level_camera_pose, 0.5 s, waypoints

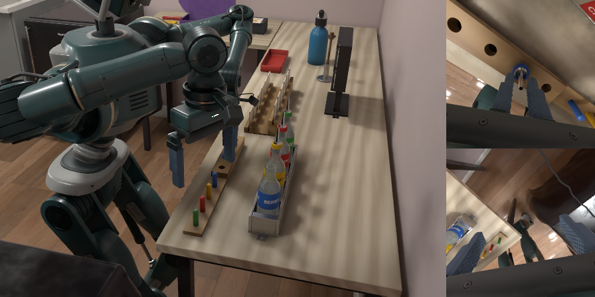R -24 429 692, 0 100 0, -71 0 -71, 110. L 23 696 1253, 0 100 0, 16 0 -99, 20. Base. Camera 773, 1 49 87, 100 -2 0
R494607423500600500429500429110 L506674563500600500516500401020 B500500500

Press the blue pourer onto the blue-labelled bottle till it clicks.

L506679563500600500516500401000
